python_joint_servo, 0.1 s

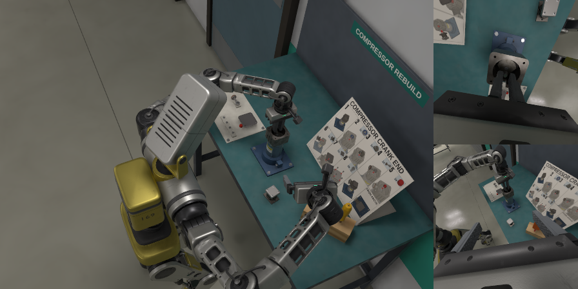R joints 0 120 20 103 -14 64 -54, 393 -228 1252, 28 76 -59, 94 -34 0, 110. L joints 91 24 -81 71 -92 99 -44, 539 132 1002, 0 -1 -100, -100 1 0, 14. Torso joints 404. Base. Camera -154 -715 2343, 26 52 -81, 91 -41 3
right.servo_j([0.003, 2.096, 0.351, 1.805, -0.241, 1.125, -0.944])
right.gripper.move(0.110)
left.servo_j([1.582, 0.426, -1.407, 1.245, -1.611, 1.727, -0.764])
left.gripper.move(0.014)
torso.move(0.404)
base.move(0.000, 0.000, 0.000)

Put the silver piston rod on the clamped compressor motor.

right.servo_j([0.003, 2.098, 0.352, 1.806, -0.241, 1.124, -0.943])
left.servo_j([1.599, 0.490, -1.395, 1.265, -1.599, 1.752, -0.806])
